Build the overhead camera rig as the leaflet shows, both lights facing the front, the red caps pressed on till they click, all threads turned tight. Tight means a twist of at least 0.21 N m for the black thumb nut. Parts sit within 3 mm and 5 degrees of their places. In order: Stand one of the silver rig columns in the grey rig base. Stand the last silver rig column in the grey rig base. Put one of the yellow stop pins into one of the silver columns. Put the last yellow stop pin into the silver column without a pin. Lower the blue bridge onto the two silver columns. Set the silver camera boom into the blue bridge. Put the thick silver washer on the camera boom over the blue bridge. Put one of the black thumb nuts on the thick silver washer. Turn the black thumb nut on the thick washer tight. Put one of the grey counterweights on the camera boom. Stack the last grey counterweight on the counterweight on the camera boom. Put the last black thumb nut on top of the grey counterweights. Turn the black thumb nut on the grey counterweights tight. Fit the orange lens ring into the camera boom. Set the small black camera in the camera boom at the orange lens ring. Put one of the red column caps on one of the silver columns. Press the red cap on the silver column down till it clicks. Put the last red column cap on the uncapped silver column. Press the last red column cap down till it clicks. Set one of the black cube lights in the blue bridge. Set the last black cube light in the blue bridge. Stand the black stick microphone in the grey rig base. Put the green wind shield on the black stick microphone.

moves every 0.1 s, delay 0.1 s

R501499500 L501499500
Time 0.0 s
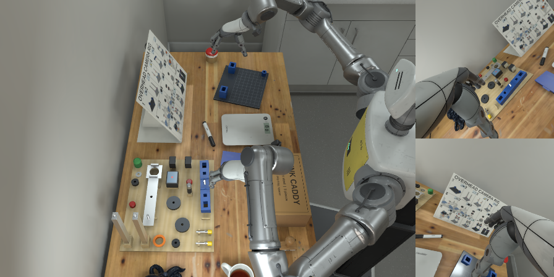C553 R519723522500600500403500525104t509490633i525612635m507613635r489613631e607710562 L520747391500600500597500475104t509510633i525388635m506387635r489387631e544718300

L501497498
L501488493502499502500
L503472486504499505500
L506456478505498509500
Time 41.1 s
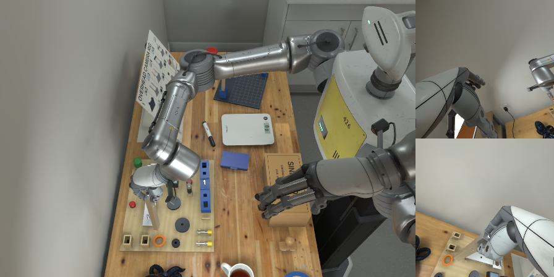C553 R458731373499600498403499526004t516533634i518559635m507549568r489546560e492680454 L537640323452587489586549516104t509510633i525388635m506387635r489387631e620639260

R535485544501523498500t502529488e500460515
R534487546501523498500t502530488i505473486e502460516
R533489547502523498500t502530488e503463516
R532491548502523498500t502530488e505465517
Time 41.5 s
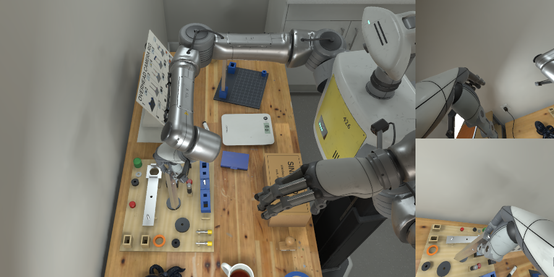C553 R472725390498600498417500556004t516533634i518559635m507549568r489546560e492664462 L537640323452587489586549516104t509510633i525388635m506387635r489387631e619640260

R531493549501523499500t502530488e507464518
R529494550501523499500t502530488e509464520
R528495550501523498500t502530488e511464521
R527496551501523498500t502530488e514464521
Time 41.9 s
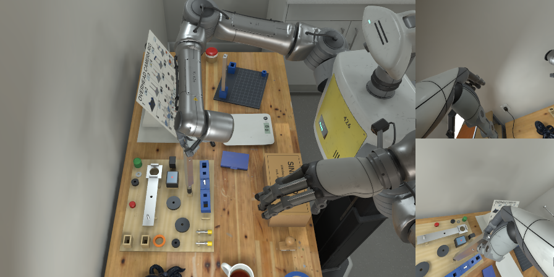C553 R485722410498600499440500580004t516534634i519559635m507549568r489546560e495648471 L537640323452587489586549516104t509510633i525388635m506387635r489387631e620639260

R527497552501523499500t502530488e516464522
R527497552501523499500t502530488e516471526
R526498552501523498500t502530488e514486533 Le495502499
R524499553501523498500t502530488e513498540
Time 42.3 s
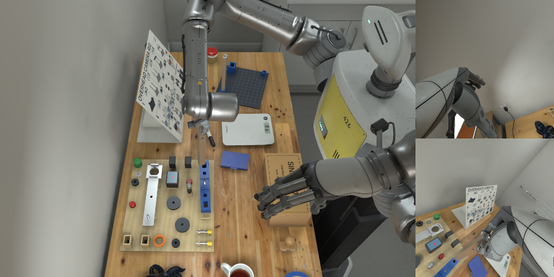C553 R496722432498600499469500595004t516534634i519559635m507549568r489546560e501634482 L537640323452587489586549516104t509510633i525388635m506387635r489387631e620639260

R523500554501523499500t502530488e514503544
R523501554501523499500t502530488e517504546
R523502554501523499500t502530488e521505548
R522502553501523499500t502530488e525507550
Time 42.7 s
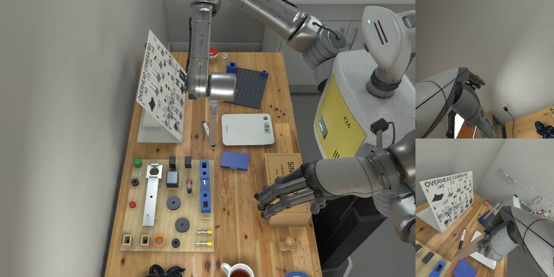C553 R505722454498600500501500600004t516534634i519559635m507549568r489546560e508634501 L537640323452587489586549516104t509510633i525388635m506387635r489387631e620639260

R522502553500523499500t502530488e531507551 Le495502498
R521503554500523499500t502530488e537507551
R520504555501523500500t502530488e542507549
R519504555501523500500t502530488
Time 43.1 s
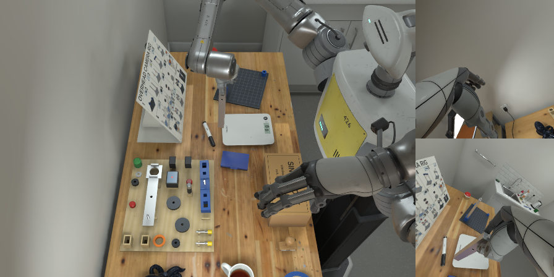C553 R514723476499600500534500594004t516534634i519559635m507549568r489546560e521636523 L537640323452587489586549516104t509510633i525388635m506387635r489387631e619639260

R519503554501523500500t502530488
R518504554501523499500t502530488
R516505554501523499500t502530488
R515505554501522500500t502530488
